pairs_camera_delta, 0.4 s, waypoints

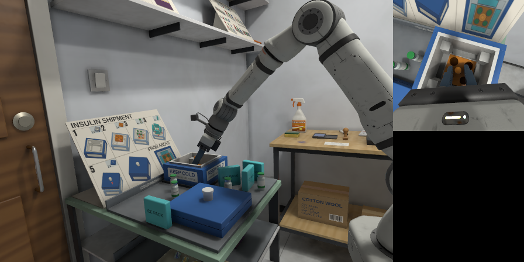R -1 116 883, -46 85 26, 22 -18 96, 26. Camera 333, -7 -98 -17

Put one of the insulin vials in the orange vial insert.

position x=-14 y=-50 z=-24 rotation rx=-0.2 ry=+0.1 rz=-0.7 grip=+4
